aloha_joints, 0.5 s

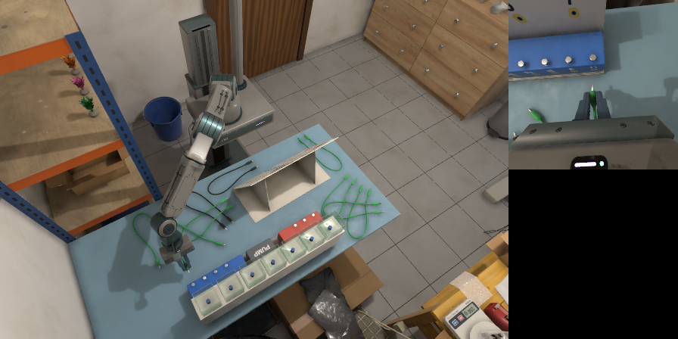R joints 32 63 -27 63 58 50 -78, 619 -474 72, 43 0 -90, 0 -100 0, 11. Torso joints 509. Base. Camera 1020 -444 1266, -45 29 -84, 52 85 2
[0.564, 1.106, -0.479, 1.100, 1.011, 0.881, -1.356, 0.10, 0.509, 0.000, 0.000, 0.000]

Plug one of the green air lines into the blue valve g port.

[0.575, 1.202, -0.473, 0.971, 1.003, 0.887, -1.298, 0.00, 0.510, 0.000, 0.000, 0.000]
